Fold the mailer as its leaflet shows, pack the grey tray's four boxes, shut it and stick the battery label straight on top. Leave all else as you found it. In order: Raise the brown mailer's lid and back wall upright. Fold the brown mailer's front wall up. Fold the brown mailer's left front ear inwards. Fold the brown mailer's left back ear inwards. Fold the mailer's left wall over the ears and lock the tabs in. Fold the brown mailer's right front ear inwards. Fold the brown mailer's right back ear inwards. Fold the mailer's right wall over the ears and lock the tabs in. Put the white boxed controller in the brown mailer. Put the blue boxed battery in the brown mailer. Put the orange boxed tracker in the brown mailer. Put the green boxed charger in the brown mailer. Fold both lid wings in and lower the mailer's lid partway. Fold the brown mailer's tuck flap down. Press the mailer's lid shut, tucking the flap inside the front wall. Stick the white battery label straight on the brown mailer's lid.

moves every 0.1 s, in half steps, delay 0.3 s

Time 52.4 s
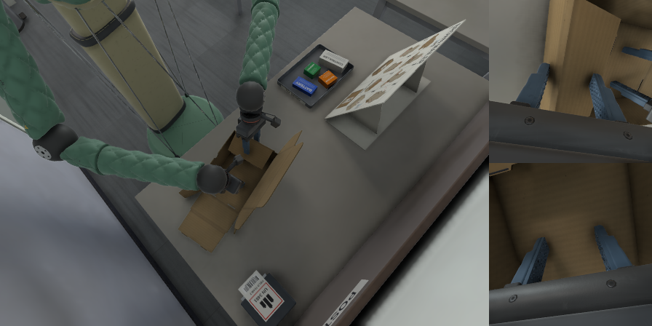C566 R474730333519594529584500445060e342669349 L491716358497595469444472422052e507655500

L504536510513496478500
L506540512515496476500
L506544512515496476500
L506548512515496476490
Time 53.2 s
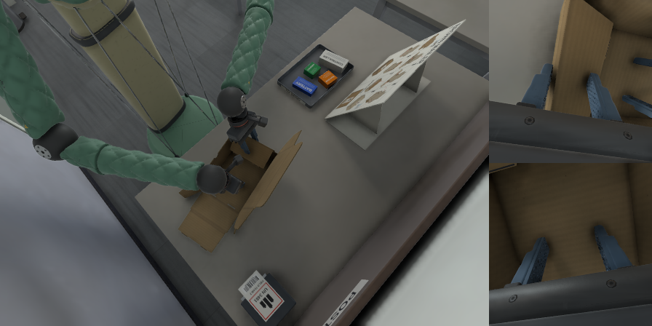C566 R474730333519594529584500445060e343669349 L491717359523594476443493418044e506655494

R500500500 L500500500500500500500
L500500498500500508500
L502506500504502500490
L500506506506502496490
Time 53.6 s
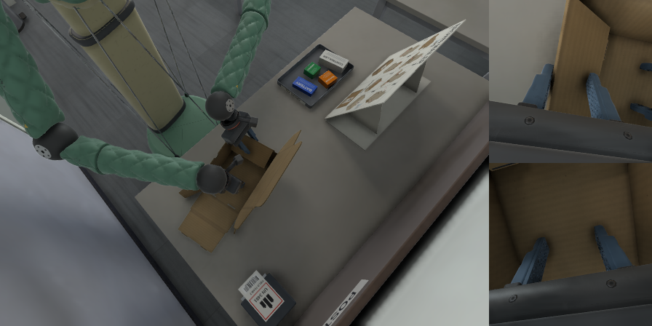C566 R474730333519594529584500445060e343669349 L491717359541589478444505417043e505655490

L498506506506500496490e502492486
hold
hold
L500506506
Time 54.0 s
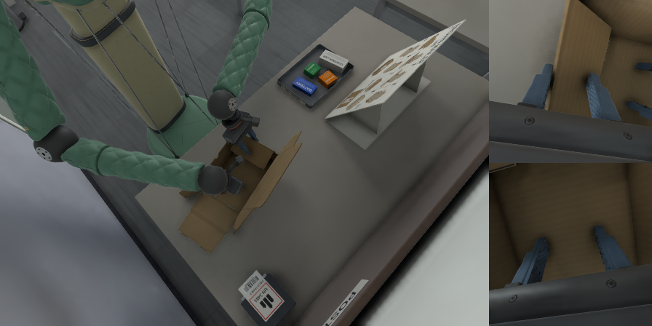C566 R475730332519594529583500445059e342669348 L492716358536590476445500417044e505656492

hold
hold
hold
hold
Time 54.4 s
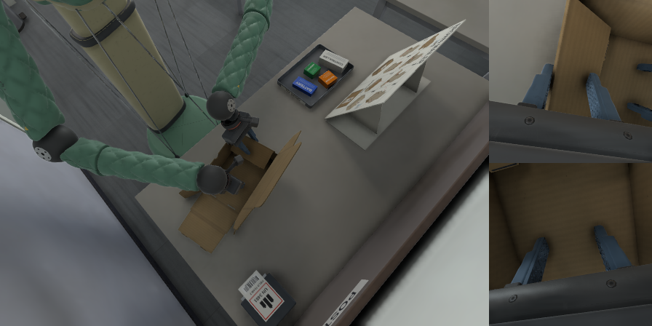C566 R474730332519594529584500445060e342669348 L491716358537590478445502417043e505655492

hold
hold
L500506504502502500487
hold
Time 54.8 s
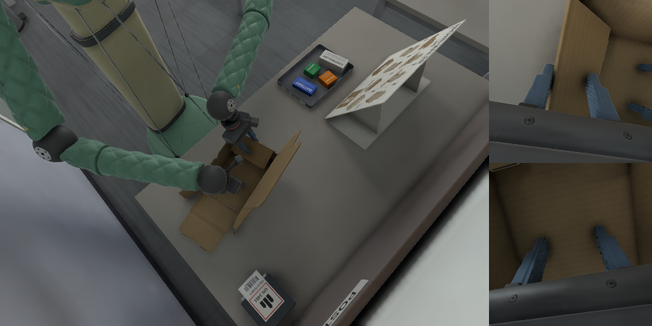C566 R474730332519594528584500445060e342669348 L491716358537590478445502417042e505655492

R498496502
R496480498
R490456492
R484430486
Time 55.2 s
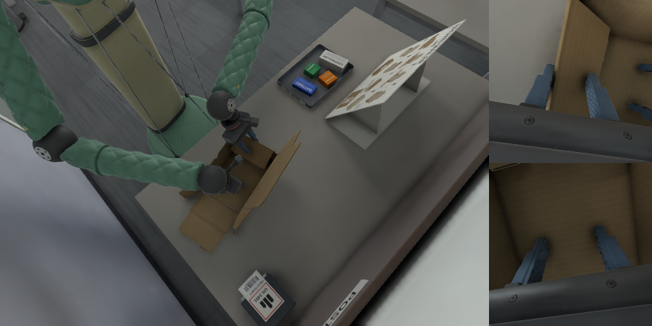C566 R474730332519594528584500445059e342669348 L492716359537590478445502417041e505655492

R479418476502500500480
R475416459506500500500
R473424443508500502500e499478466
R472438427512502502500
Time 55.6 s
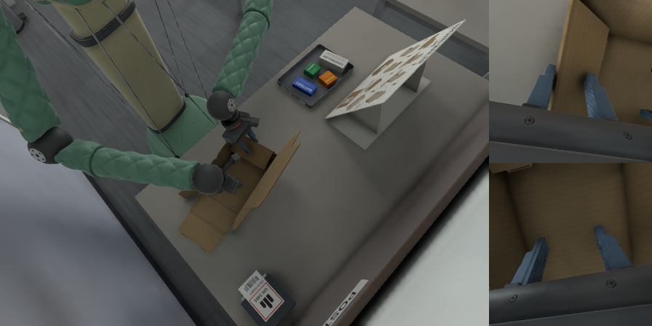C566 R472722330519594528584500445060e339667345 L492716358537590477445502417038e505655492

R472452421514502502500 L500506506502500498490
R472454415514502502500
R482456418514500502500
R490456412516500502500
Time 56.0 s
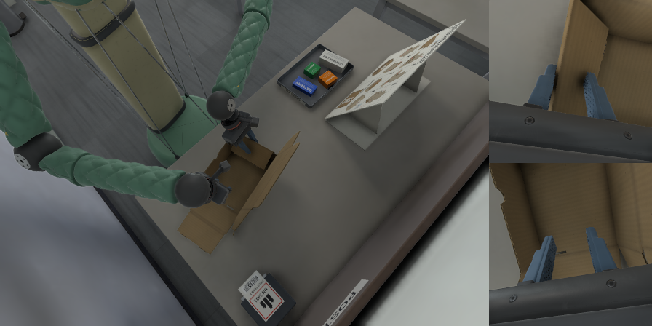C566 R466706318519592534583504445040e336662338 L491716358537590477444502417036e505655492

R502458412516502502500
R512460410514502502500
R524464413512502502500
R538466423514502500500 L500506504502500500504
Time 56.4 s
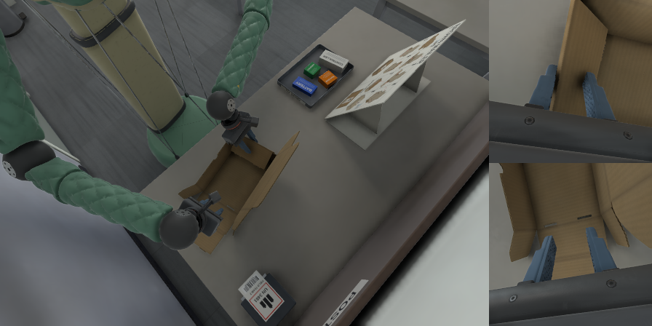C566 R462697299517588544583511445040e338655329 L491716358537590477445502417035e505655492

R547474447514502500500
R554486485510500502500
R554498519504500502500
R541506541
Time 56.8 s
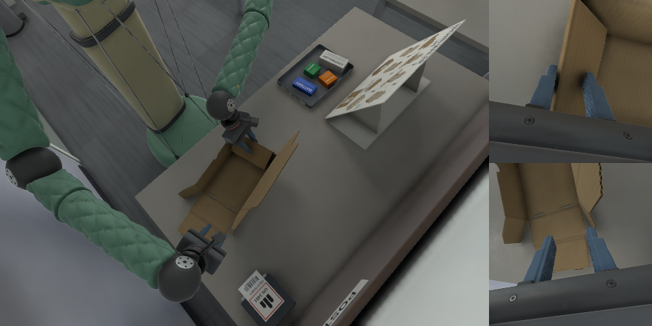C566 R467689279517582554582519445040e352648320 L491716358538590477445502417033e505655492

R529510549
R523510549 L498506504502502500504
R515506536502500500460
R503500522504500504500
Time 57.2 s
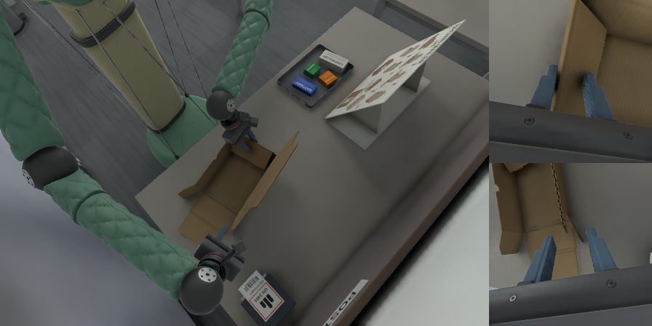C566 R478689280516580558581523446040e364647320 L491716358538590478445503417033e505655492

R496496512504500506500e514488492
R494494508504500506500e512482484 L500504504502500502500
R492494506504500506500e512482484
R496496504502502504500e514488490
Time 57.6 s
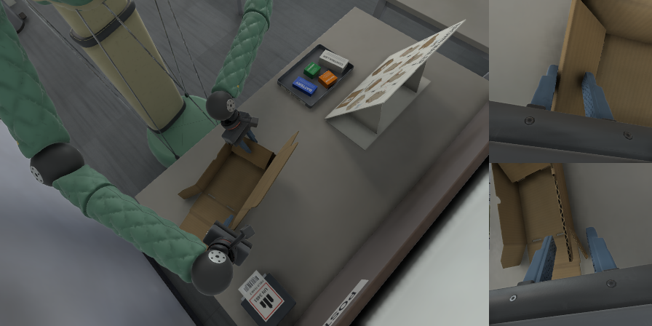C566 R482691288515579559581524447037e365649323 L491716358538590478444503417032e505655492

Re516494494
R500496504
L500504506500500500507
hold
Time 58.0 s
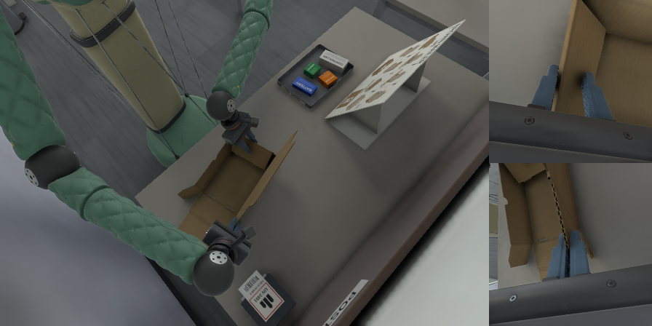C566 R481690288512578561580529447002e364647320 L491716358537590478444503417031e505655492

hold
L500504504
hold
hold
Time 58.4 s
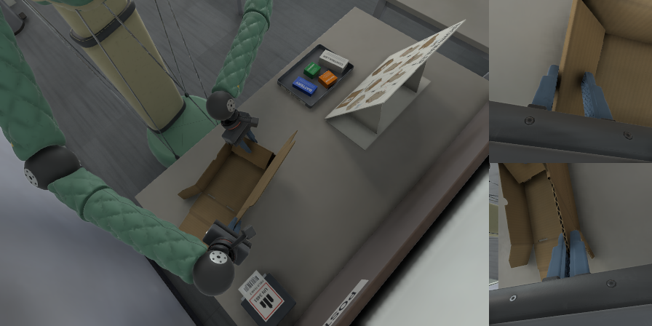C566 R481690288512578561579529447002e364647320 L491716358538590478445502417031e505655492

hold
hold
L500502504502500500510
R498496504 L500500504502500500503
R492496508496500494500
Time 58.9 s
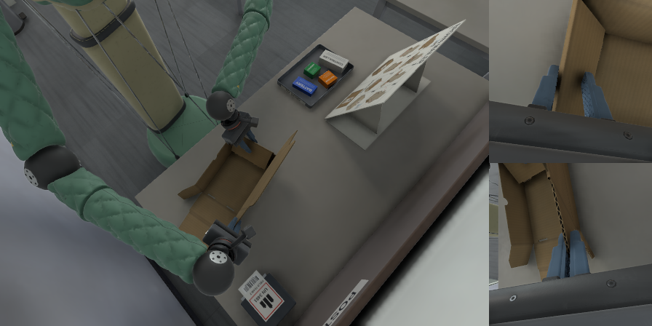C566 R481690289512578561579529447002e364647320 L491716358538590478445503417031e505655492

R484496512490500486500 L500496504
R476494517486500482500
R472494519485500478500
R472496521485498476500
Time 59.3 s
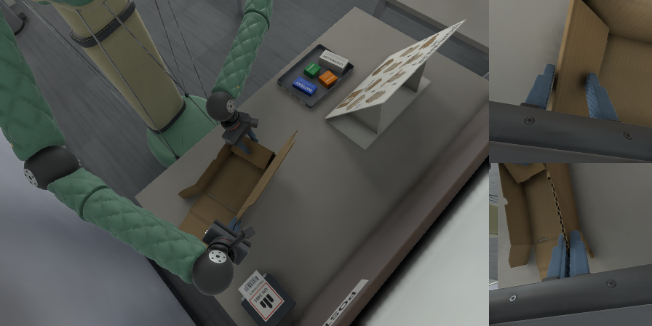C566 R480690289514579560580527446002e363648320 L491716358538590479445503417035e505655492

R474498519485498478500
R480498516488500484500
R486498512492500490500
R494498508496500496500
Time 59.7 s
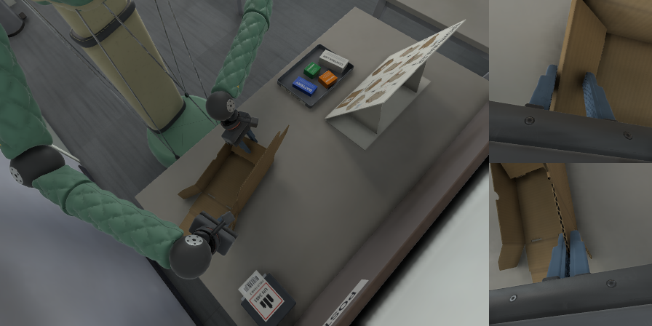C566 R475689292527581552583508445002e348652323 L491716359538590478445503417034e505655492

hold
R498498504
hold
hold
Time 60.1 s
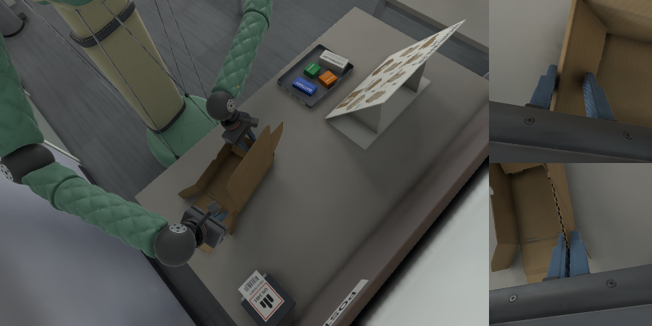C566 R472689295534582547583497445002e340653326 L491716359538590479445503417034e505655492

hold
L500498504
hold
hold
L500498504
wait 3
L500504496496502502500
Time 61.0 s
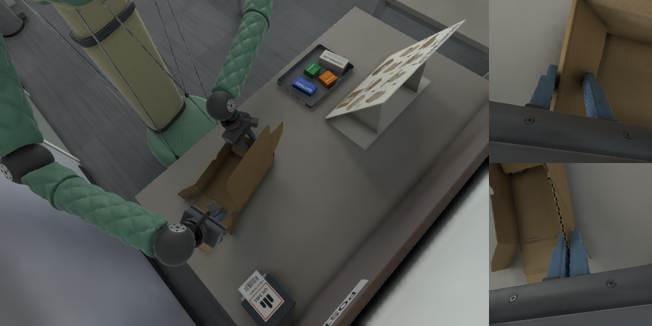C566 R471689295534582547583497445002e340653326 L491716359538590479445503417034e505655492

L502512492494502504504
L502520494496502500500
L500524498500502496504
L500526500502500494500
L502522504504500494500
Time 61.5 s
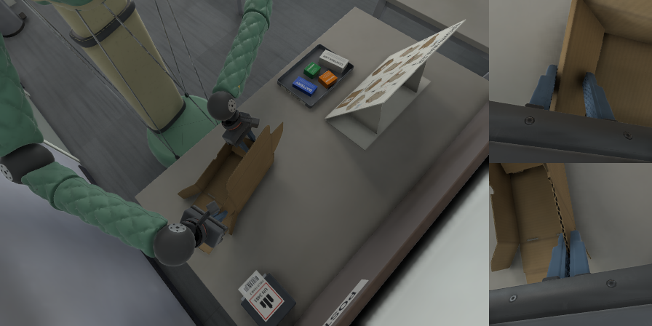C566 R471689295534582547583497445002e340653326 L492717358536590476444501417035e505656492

L502518508512500490500
L502514510516500488490e497494462
L504508510
L506500510500500500490
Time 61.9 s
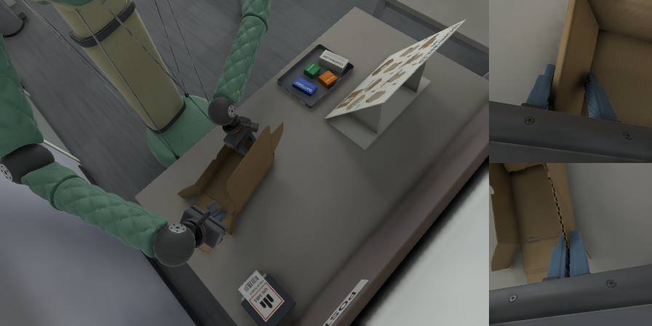C566 R471689295534582547583497445002e340653326 L492723358539589477444504418039e503657491

L506496510494500506490
L506496508492500506490
L506494508490500506490
L502492506490500506484
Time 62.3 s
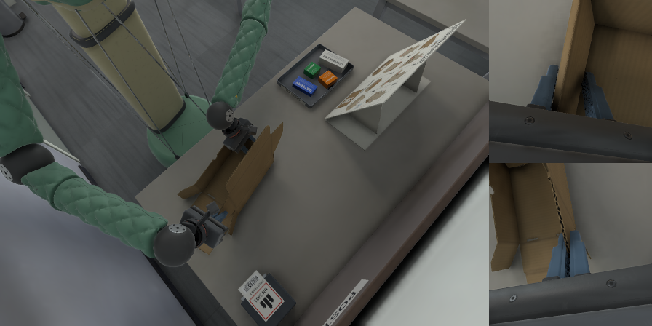C566 R471689294534582547583497445002e340653326 L493725359543589483444512418031e503656489

L500494504492500506500
L500494502492498506500
hold
L500494500498500500495
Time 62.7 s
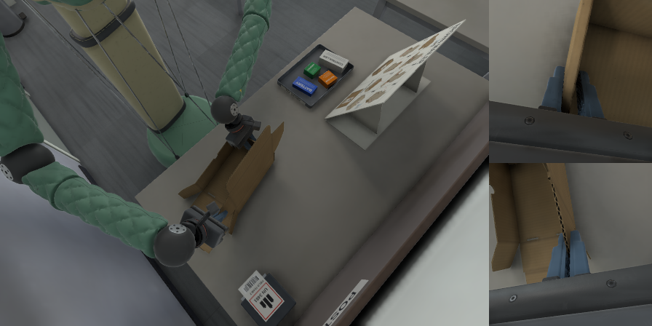C566 R471689295534581548583497445002e340653326 L494724360538589476443502418015e504656494

hold
hold
hold
R500498504498500500538 L498504502500500498500
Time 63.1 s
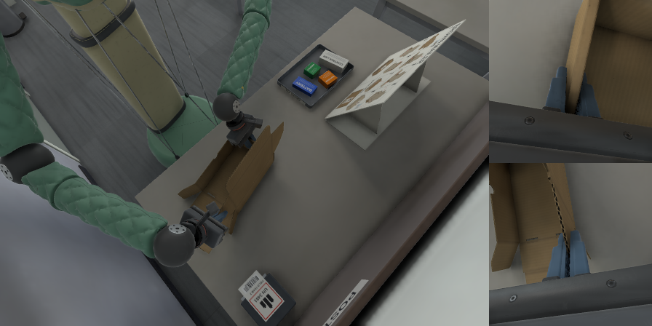C566 R471689295534581547583497445002e340653326 L494724360536589473444498417011e504657496

L498512502502500498500
R500498504 L498518502
R498498500 L500524502
R492496488 L500530502e494504488
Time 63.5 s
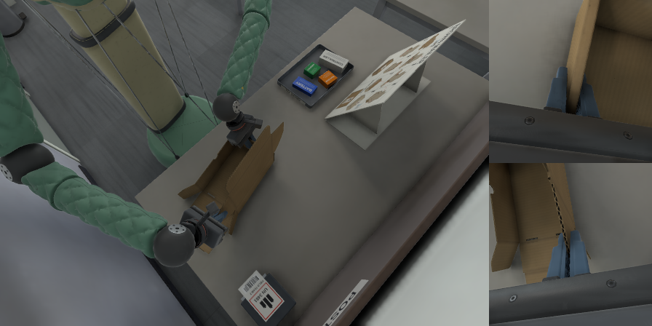C566 R471689295534581547583497445002e339653326 L494725360537589474444499417010e504657496

R483492474 L498530502e496502488
R471490457 L498534502500500500503
R465488449 L498538502500500500497
R469488453 L500542500
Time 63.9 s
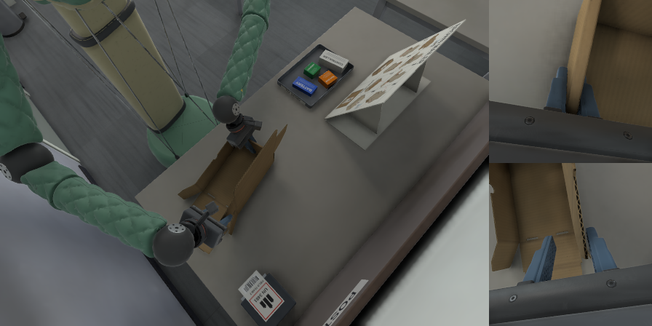C566 R470689294534582547583497445040e339653326 L494727360537589474444500417010e503657495

R477490465 L502540500498500496495
R488496482
hold
hold
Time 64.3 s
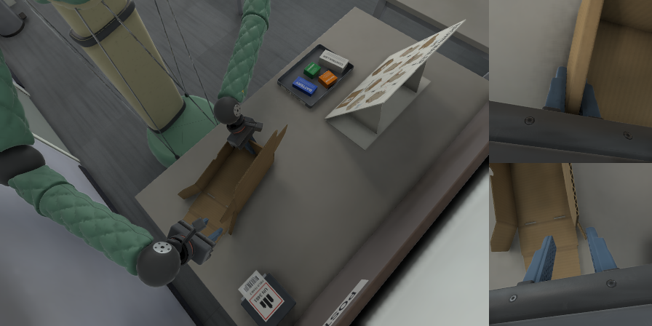C566 R464687284534581547583497445040e336649322 L493728360535590475443499418010e503657495

hold
L504538500
hold
hold
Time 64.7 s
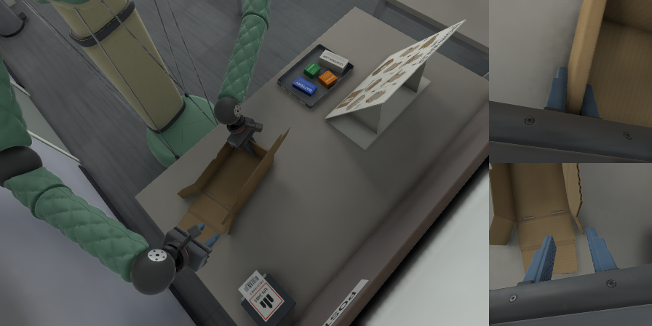C566 R462687281534582547583497445040e336649321 L493729360535591476443500418010e503657494

R500496502
hold
hold
hold
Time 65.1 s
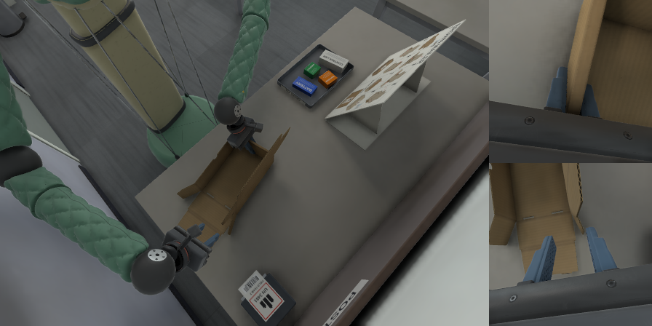C566 R462687281534582547583497445040e336649321 L493729360534591476443500418010e503657494

hold
L504536500
R498496504
R492498516500500502500
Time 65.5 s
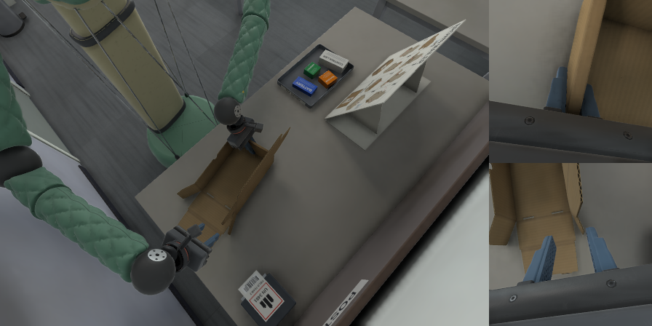C566 R462687281534582547583497445040e336649321 L493729360534591476443500418010e503657494

R481498532498500502500
R469500551496500504500
R456500569494502506500
R454504579494502506500e441514529
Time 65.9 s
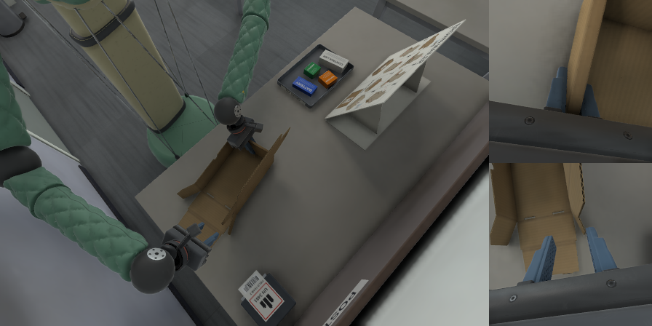C566 R461687283534582547583497445040e335649322 L493729360534591476443500418010e503657494

R456510589496500506500e445516535
R466520591496500506500
R478530590494500506500
R490542590494502506500
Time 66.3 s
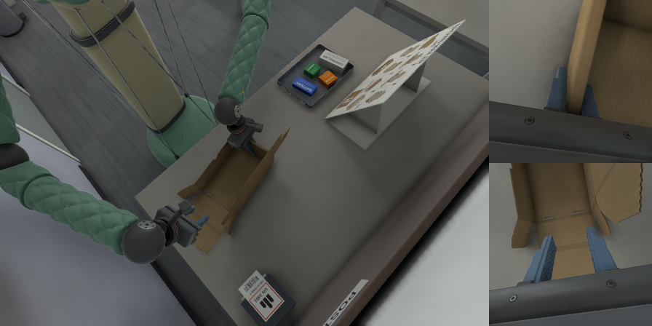C566 R453688296531585543583498444040e322651326 L493729360534591476443500418010e503657494

R498546588494502506500
R504548584494500506500
R506550580496500506500
R509548564498500504500e511528534
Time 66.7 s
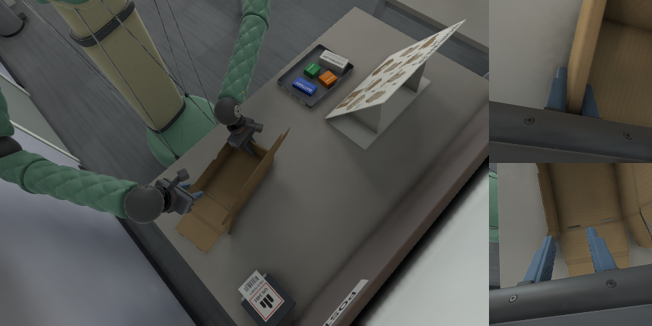C566 R448694316528588539582499443040e313654334 L493729360534591476443500418010e503657494

R511546542498500502500
R513548532 L504528500496500494500
R513548522 L502520502496500496500
R514542518 L502510502496500496500
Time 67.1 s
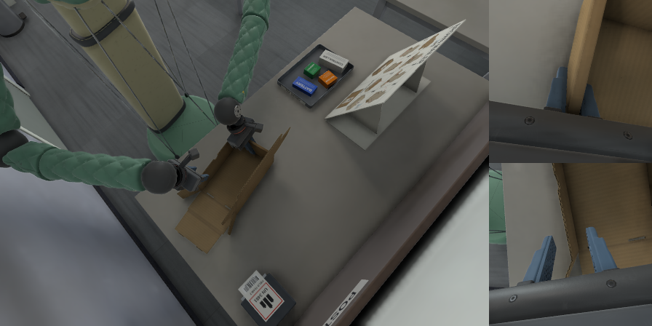C566 R449705332525590535582500443040e313659341 L493729360534591476443500418010e503657494

R510536516500500500460 L502502502496500498500
R506518512 L502502502
R502504506
R502498502
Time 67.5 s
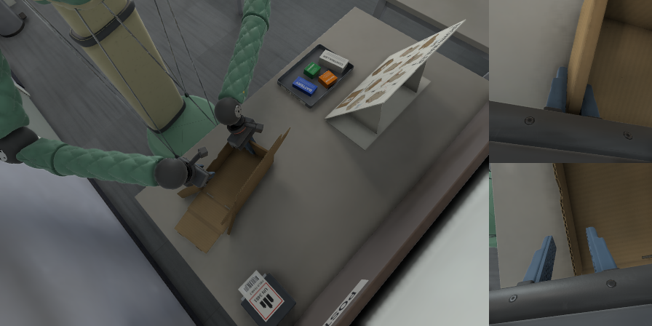C566 R452716337524590535582500443040e316663346 L493729360533591477443500418010e503657494

R504498500
hold
hold
R500500502
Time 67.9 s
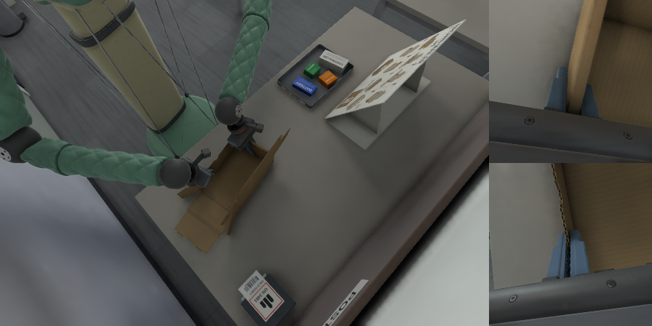C566 R453719338525590535582500442003e316664347 L493729360533591476443499418010e503657495

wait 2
L500508504
L500512504
L500518504
L502522504
L502526504
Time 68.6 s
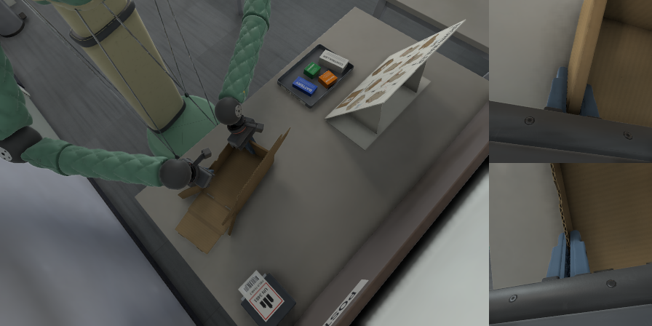C566 R453719338525590535582500443003e317664347 L493729360533591476443499418010e503657495

L502530504
L502532504
hold
hold
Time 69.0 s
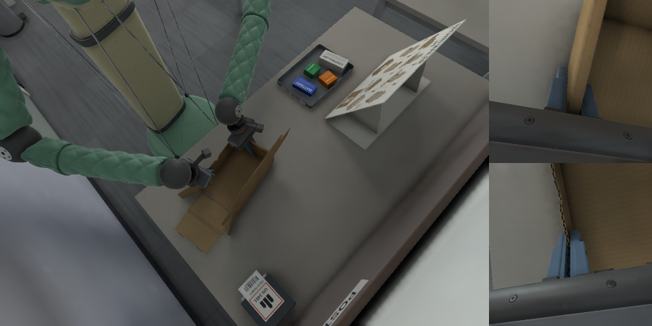C566 R453719338525590535582500442003e317664347 L493729360533591476443499418010e503657494

L502532504
L502536504
L502538504
L504540504496500494490
L504540502
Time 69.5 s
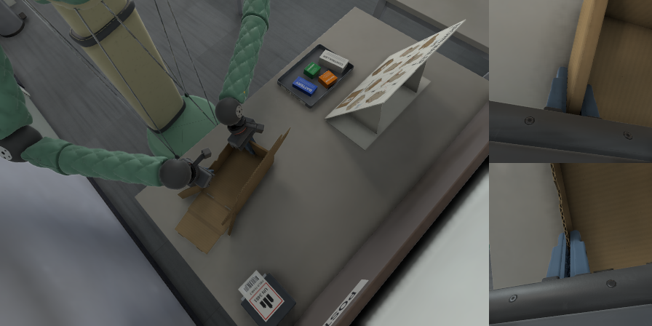C566 R453719338525590535582500442003e317664347 L493729360532592477443499418010e502658494

L504540502e492506500
hold
hold
hold
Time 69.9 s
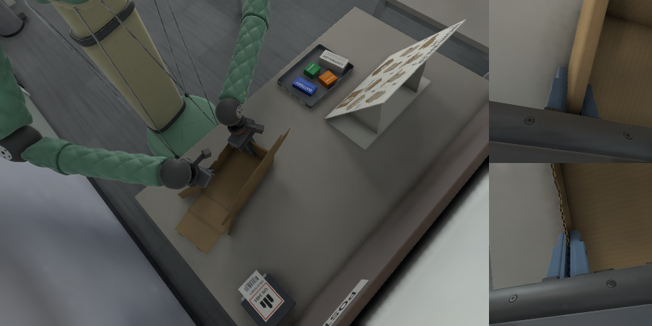C566 R453719338525590535582500442003e317664347 L493729360532592478443500418009e502658493

hold
hold
L504510500492502490521
L506484496490504488500
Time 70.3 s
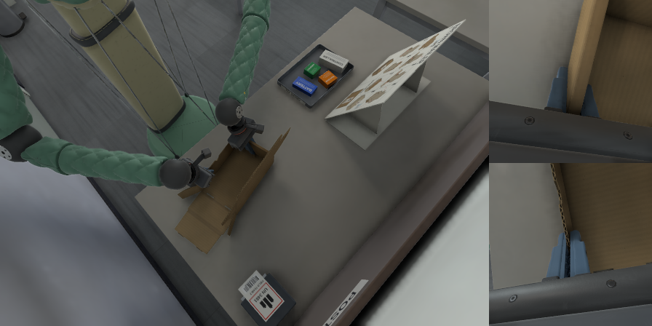C566 R453719338525590535582500442003e317664347 L493729360532592478443500418009e503657493

L506472496488504488500
L502470500e510490504
L498482506
hold
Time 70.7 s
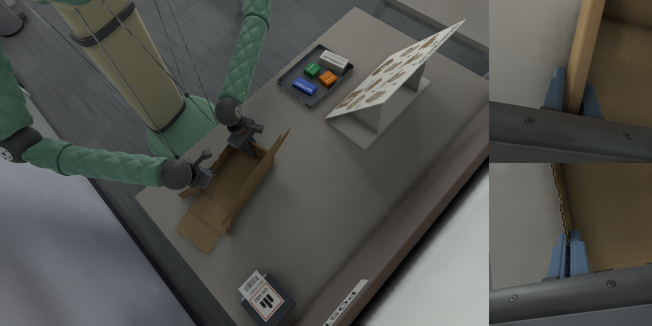C566 R454719337524590535582501442003e317664346 L494728359534591476442500419026e503657494

hold
hold
hold
hold
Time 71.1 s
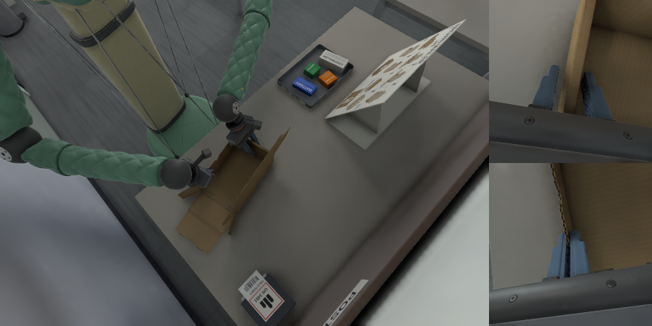C566 R453719338524590535582500443003e317664346 L493725360536589473441499419030e505656495

hold
R500498502498500500522 L500482502504500504500
L500464502508500510500
L500442500514500518500
R500496502 L498428500517500524520
R494480496 L488426484517500526500e517476450
